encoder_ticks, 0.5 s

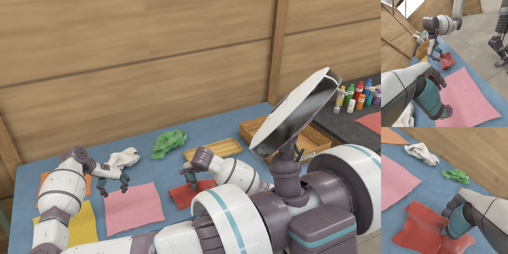R joints 54 13 -44 108 7 -99 48, 676 40 858, -6 0 -100, 100 -4 -6, 11, tips 21 40 154, 30 71 155, 5 72 154. L joints 70 62 -44 89 105 -80 -74, 686 398 956, 9 0 -100, 0 100 0, 56, tips 21 -20 154, 30 -96 154, 6 -96 155. Torso joints 482. Base. Camera -342 420 1898, 78 -30 -55, -38 -92 -4
2665,2193,1542,3276,2123,927,2596,11,21,40,154,30,71,155,5,72,154,2850,2754,1545,3066,3245,1137,1207,56,21,-20,154,30,-96,154,6,-96,155,482,0,0,2048

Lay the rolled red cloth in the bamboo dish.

2669,2190,1547,3274,2131,916,2592,0,22,49,151,30,65,153,6,69,154,2850,2754,1544,3066,3245,1137,1208,55,21,-20,154,30,-96,154,6,-96,155,482,0,0,2048
